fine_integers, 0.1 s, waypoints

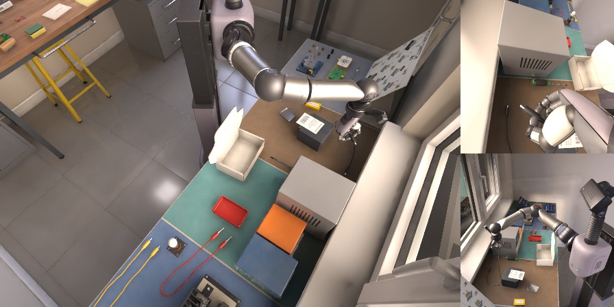R 484 -424 211, 55 -2 -83, -81 -25 -53, 1, tips 14 29 90, 15 48 91, 6 38 53, -8 36 47. Base. Camera 111 -967 1003, -6 51 -86, 100 5 -4
48365,-42352,21105,-21458,16762,-6665,107,1394,2942,8952,1544,4810,9092,568,3808,5262,-838,3576,4728,0,0,0

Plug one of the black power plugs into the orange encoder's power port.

49068,-42336,25684,-20818,14469,-7972,0,1594,3342,8852,1644,4310,8892,569,3811,5253,-837,3582,4724,-42,1,5
